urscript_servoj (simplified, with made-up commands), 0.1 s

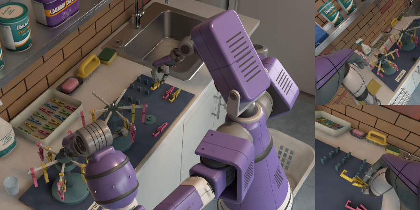R joints 54 66 -50 80 83 -47 10, 514 -392 82, -2 26 -97, 100 -1 -3, 7, tips 15 35 125, 24 56 125, 6 57 125, -10 42 56. L joints 91 82 -29 101 102 -105 1, 329 399 449, 0 0 -100, -92 39 0, 90, tips 15 6 124, 23 -99 125, 6 -99 125, -10 -40 66. Torso joints 533. Base. Camera -263 1072 1477, 35 -65 -68, -88 -48 1
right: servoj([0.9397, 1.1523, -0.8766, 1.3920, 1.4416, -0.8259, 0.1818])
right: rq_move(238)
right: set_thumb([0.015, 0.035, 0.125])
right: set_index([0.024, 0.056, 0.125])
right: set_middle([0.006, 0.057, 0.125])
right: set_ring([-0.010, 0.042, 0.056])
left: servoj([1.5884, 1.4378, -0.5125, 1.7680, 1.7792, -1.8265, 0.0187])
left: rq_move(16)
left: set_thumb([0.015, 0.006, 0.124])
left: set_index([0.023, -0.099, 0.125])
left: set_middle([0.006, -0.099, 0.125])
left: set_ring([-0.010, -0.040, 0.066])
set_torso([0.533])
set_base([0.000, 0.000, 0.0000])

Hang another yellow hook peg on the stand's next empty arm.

right: servoj([0.9096, 1.1255, -0.8278, 1.3536, 1.6212, -0.8367, 0.1106])
right: rq_move(255)
right: set_thumb([0.017, 0.051, 0.119])
right: set_index([0.022, 0.049, 0.122])
right: set_middle([0.005, 0.049, 0.122])
left: set_index([0.024, -0.099, 0.126])
left: set_middle([0.006, -0.100, 0.126])
left: set_ring([-0.010, -0.041, 0.066])
